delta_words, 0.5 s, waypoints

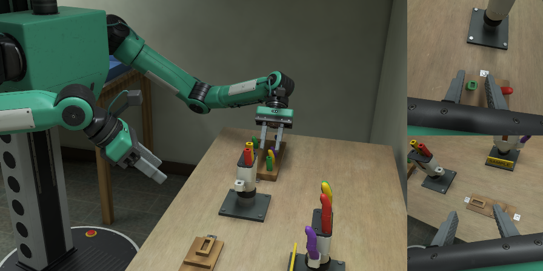R -94 423 815, 69 71 17, 23 0 -97, 58. L 202 551 1212, -19 73 -65, -96 0 29, 34. Base. Camera 1431, 0 39 92, 100 -1 0

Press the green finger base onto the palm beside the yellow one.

R near 1 L right 2 down 30 away 4 tipaway 0 B500500500
